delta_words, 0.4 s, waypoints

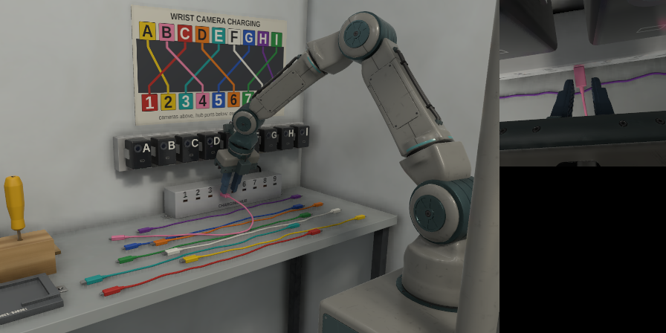R -53 329 1224, -24 91 34, 82 0 57, 23. Camera 401, 0 21 98, 100 -2 0

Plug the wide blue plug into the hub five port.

R right 87 up 23 near 13 cw 28 open 2
